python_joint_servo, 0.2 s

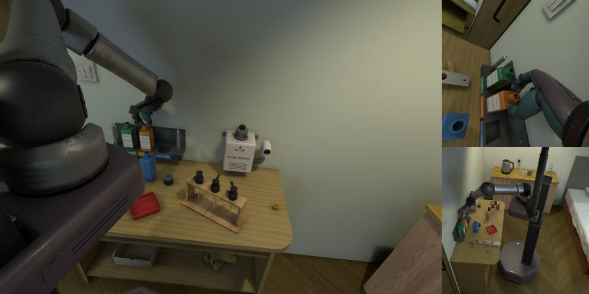R joints -49 75 -50 96 -57 -69 41, 554 230 201, 18 8 -98, 26 96 13, 35, tips 15 22 124, 24 72 125, 6 72 125, -10 40 66, -21 39 60. Torso joints 789. Base. Camera -127 -327 676, 79 25 -55, 35 -93 8
arm.servo_j([-0.851, 1.310, -0.868, 1.668, -0.987, -1.207, 0.709])
arm.gripper.move(0.035)
arm.move_thumb(0.015, 0.022, 0.124)
arm.move_index(0.024, 0.072, 0.125)
arm.move_middle(0.006, 0.072, 0.125)
arm.move_ring(-0.010, 0.040, 0.066)
arm.move_little(-0.021, 0.039, 0.060)
torso.move(0.789)
base.move(0.000, 0.000, 0.000)

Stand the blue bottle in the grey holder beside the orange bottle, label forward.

arm.servo_j([-0.806, 1.311, -0.921, 1.590, -1.164, -1.370, 0.691])
arm.gripper.move(0.036)
arm.move_thumb(0.015, 0.021, 0.125)
